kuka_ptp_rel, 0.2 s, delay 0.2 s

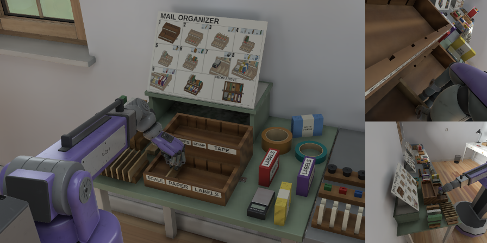R joints -9 75 58 -36 -81 98, 587 -20 836, -4 2 -100, 14 -99 -2, 3, tips 16 39 122, 23 59 122, 7 56 123, -8 30 66, -17 31 58. Torso joints 676. Base. Camera -531 -626 1822, 75 38 -54, 41 -91 -7

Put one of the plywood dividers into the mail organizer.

PTP_REL {A1 -0.07, A2 0.99, A3 -1.7, A4 0.10, A5 -0.84, A6 -0.54}
GRIP(6.3)
SET_thumb({thumb_x -0.3, thumb_y -1.4, thumb_z 0.4})
SET_index({index_x 0.0, index_y 1.1, index_z 1.0})
SET_ring({ring_x 0.9, ring_y 0.9, ring_z -0.1})
SET_little({little_x 1.4, little_y 0.0, little_z 0.4})
